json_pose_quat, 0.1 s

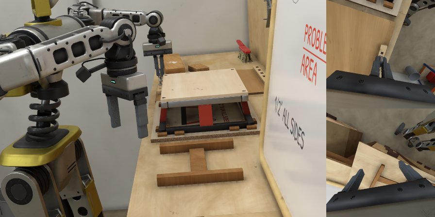R 360 -301 163, 0 0 -100, -77 64 0, 99. L 218 544 93, 0 0 -100, -97 -24 0, 7. Base. Camera 694 -1250 492, -25 93 -28, 97 23 -10
{"right": {"position": [0.360, -0.301, 0.163], "rotation": [0.002, 0.422, -0.906, 0.001], "gripper": 0.099}, "left": {"position": [0.218, 0.544, 0.093], "rotation": [0.001, -0.788, 0.615, -0.001], "gripper": 0.007}, "base": [0.000, 0.000, 0.000]}

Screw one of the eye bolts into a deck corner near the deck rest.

{"left": {"position": [0.235, 0.543, 0.128], "rotation": [0.001, -0.794, 0.608, -0.001], "gripper": 0.000}}
